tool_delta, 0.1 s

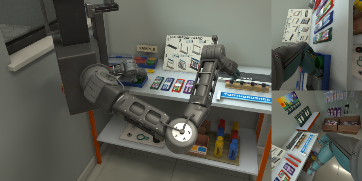R 362 529 1049, -8 65 76, 95 27 -13, 96, tips 15 -12 123, 21 106 124, 4 106 125, -13 107 122. L -25 833 1556, -28 82 49, -87 0 -49, 31, tips 15 -14 124, 15 -76 125, 6 -45 63, -10 -43 56. Base. Camera 871, -3 51 86, 100 6 0

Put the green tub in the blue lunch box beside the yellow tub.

R500500500 L500500501500500500506t500505500i500494500m500500501r500500501 B500500500
